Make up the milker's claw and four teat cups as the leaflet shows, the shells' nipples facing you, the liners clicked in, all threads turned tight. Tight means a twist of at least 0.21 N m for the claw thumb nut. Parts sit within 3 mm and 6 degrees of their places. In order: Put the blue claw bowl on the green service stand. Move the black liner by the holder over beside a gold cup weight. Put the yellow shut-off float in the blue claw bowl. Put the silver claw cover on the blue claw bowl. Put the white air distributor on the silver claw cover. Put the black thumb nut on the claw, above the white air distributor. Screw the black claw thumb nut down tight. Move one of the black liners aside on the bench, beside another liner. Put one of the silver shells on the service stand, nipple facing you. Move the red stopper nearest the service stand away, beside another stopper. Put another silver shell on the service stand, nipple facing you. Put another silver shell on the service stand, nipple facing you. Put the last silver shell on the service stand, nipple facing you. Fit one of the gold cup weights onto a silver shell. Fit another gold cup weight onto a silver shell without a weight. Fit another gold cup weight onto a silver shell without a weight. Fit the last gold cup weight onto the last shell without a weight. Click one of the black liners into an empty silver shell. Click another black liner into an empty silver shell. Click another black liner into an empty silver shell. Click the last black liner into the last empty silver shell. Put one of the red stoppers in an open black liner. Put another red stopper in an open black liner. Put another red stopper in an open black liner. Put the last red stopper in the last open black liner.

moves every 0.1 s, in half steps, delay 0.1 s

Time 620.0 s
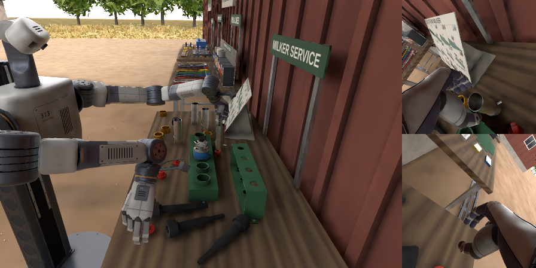C525 R462633377489599501496500400036t515521625i524572626m506572625r490540566l478539559e411557349 L527617541500600500449500414057t515489624i521417626m504417625r488416621l473418611e443591557

L499542502l499496498
L499544502l499496498
L500536500l499496498
L500522500l499496498
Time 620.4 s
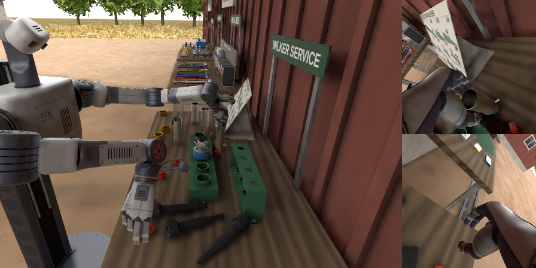C525 R462633377489599501496500400036t515521625i524572626m506572625r490540566l478539559e411557349 L527625541499600500449500414057t515489624i521417626m504417625r488416621l473418611e442593558

Ll499497498
L500502500l499497498
Ll499497498
Lt500489500i500510500m500511500r500511500l499502498
Lt500488500i500512500m500512500r500512500l499503498
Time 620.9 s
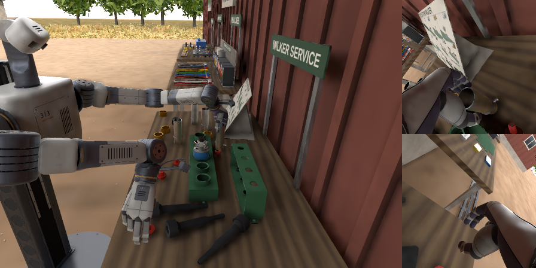C525 R462633377489599501496500400036t515521625i524572626m506572625r490540566l478539559e411557349 L527627541500600500449500414057t515489624i521417626m504417625r488416621l473418611e441594558

Lt500488500i500512500m500512500r500512500l500503498
Lt500500499i500502500m500501500l500508499
Lt501491498i500503499m500501499
Lt502480495i500509498m500503498
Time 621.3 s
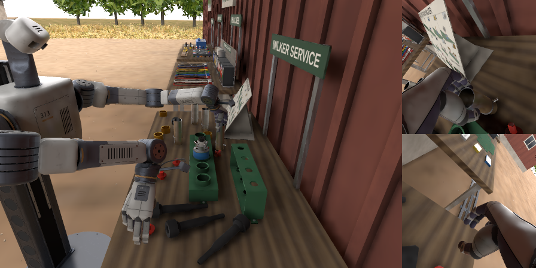C525 R462633377489599501496500400036t515521625i524572626m506572625r490540566l478539559e411557349 L527627541500600500449500414039t515481625i521427626m504427626r488430622l472423609e441594558

Lt502472492i500513496m500506497
Lt502474493i499514497m500507498
Lt502474493i499517496m501510498r500502500l500502500
Lt502475493
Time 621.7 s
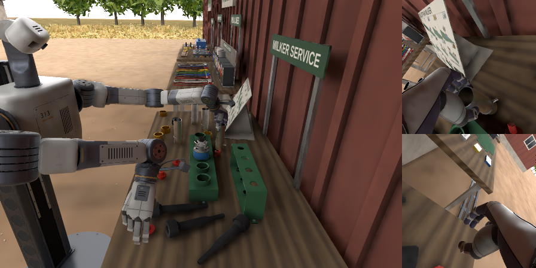C525 R462633377489599501496500400036t515521625i524572626m506572625r490540566l478539559e411557349 L527627541500600500449500414037t515477624i521426625m504426625r488430622l472429609e441595558

Lm501511497
hold
hold
L500488500
L500470500
